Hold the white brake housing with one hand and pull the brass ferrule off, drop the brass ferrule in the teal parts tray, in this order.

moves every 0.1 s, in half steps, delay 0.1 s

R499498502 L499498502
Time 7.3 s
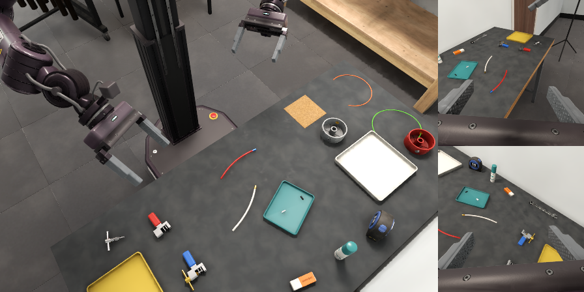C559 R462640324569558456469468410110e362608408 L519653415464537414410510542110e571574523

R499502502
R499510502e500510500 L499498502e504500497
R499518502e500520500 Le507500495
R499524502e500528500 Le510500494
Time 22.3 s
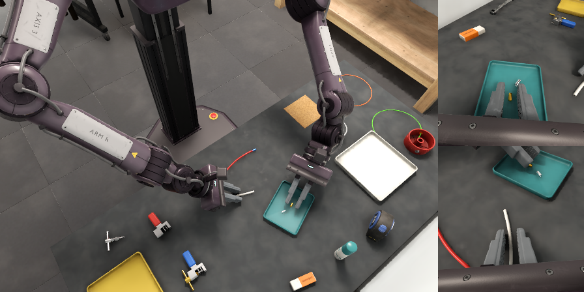C559 R509704332569572508512500401017e408601341 L544701323458552426413500550018e553624437

R487442500 L507442517
R476424499500500500540e459452498 L512424526500500500540
R462418499500500500540e450448502 L517420537500500500540
R453426500500500500540 L523424545500500500540
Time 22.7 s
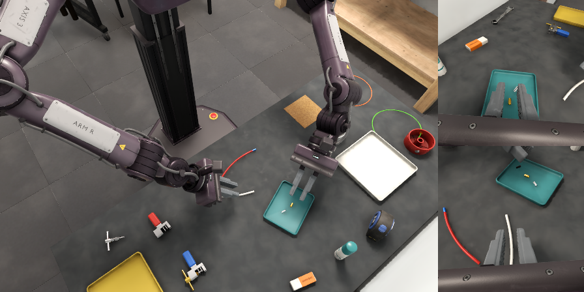C559 R506693331569572508512500401017e400594341 L546689326458553426413500550018e561623447

R454440498500500500540 L524438543499500502540
R463454498500500500540 L518454536499500502540
R480474499500500500540 L510476520500502500540
R494492499500500500540 L504492506500502500540
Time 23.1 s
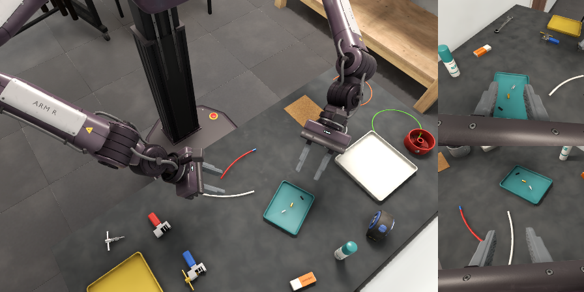C559 R496679331569572507511499401051e388585344 L551676335458552426413500549045e569621459

R500498500500500500540 L502498501500500500540
R502500501500500500530 L499500502500500500537
R501498503
hold
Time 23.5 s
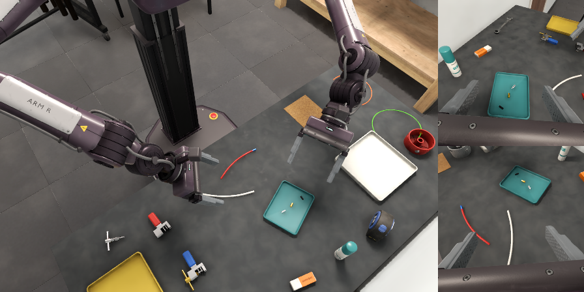C559 R495678330569572507511500401109e387585344 L551675335458553426413500550102e570620460

hold
hold
hold
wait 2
L502498501
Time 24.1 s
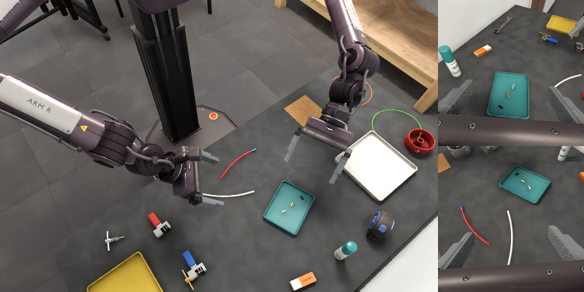C559 R495678330569572507511500401110e387585344 L551675335458553426413500550110e570620460

hold
L499498502
hold
hold
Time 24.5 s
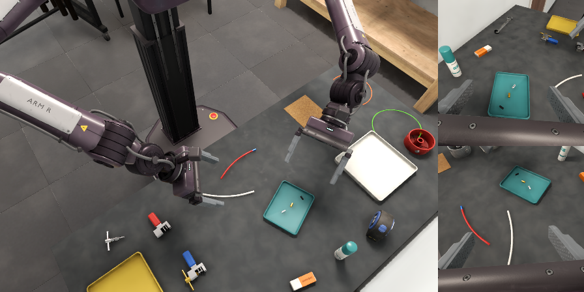C559 R495678330569572507511500401110e387585344 L552675335458553426413500550110e570620459

hold
hold
hold
hold
